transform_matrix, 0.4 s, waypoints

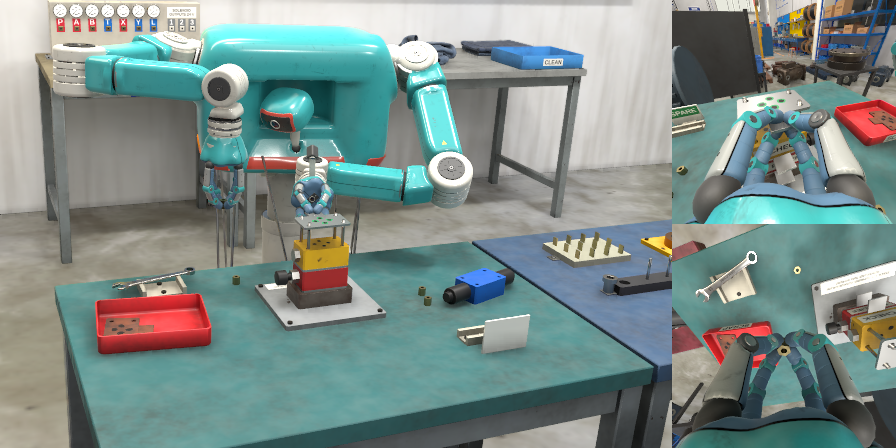R 447 -188 195, -1 -1 -100, 76 66 -1, 7, tips 0 -10 123, 11 0 123, 0 11 123, -12 0 123. L 438 -19 165, 99 -15 -6, -7 -73 68, 2, tips 0 8 121, 9 0 123, 0 -7 122, -6 0 122. Base. Camera 1977 -307 707, -92 20 -34, 19 98 5
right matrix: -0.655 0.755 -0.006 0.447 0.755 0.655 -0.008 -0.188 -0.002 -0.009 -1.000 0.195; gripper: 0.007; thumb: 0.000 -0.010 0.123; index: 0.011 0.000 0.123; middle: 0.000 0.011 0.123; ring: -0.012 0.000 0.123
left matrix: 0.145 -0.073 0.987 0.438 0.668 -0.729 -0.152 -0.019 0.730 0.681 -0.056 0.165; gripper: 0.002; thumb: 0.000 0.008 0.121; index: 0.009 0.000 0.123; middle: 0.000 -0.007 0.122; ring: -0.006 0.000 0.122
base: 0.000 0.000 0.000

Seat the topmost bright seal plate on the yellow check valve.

right matrix: -0.656 0.755 -0.006 0.446 0.755 0.655 -0.008 -0.188 -0.002 -0.009 -1.000 0.195; gripper: 0.000; thumb: 0.000 0.002 0.115; index: -0.008 -0.003 0.111; middle: 0.000 -0.007 0.112; ring: 0.008 -0.003 0.111
left matrix: 0.143 -0.076 0.987 0.437 0.667 -0.729 -0.153 -0.019 0.731 0.681 -0.054 0.140; gripper: 0.000; thumb: 0.000 -0.019 0.099; index: -0.032 0.000 0.076; middle: 0.001 0.031 0.079; ring: 0.033 0.000 0.078
